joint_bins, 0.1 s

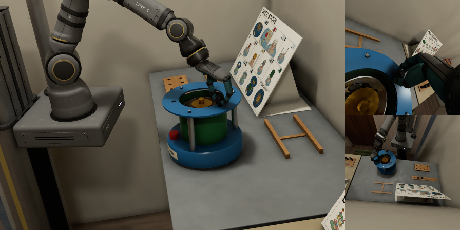R joints -23 18 -35 108 -7 23 28, 534 -96 201, 0 0 -100, 87 -50 0, 17, tips 13 24 104, 20 53 105, 5 53 105. Torso joints 565. Base. Camera 609 -1187 734, -17 87 -46, 99 14 -10

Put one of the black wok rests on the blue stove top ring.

128 128 128 128 128 128 128 6 128 128 128 128 128 128 128 128 128 128 128 128 128
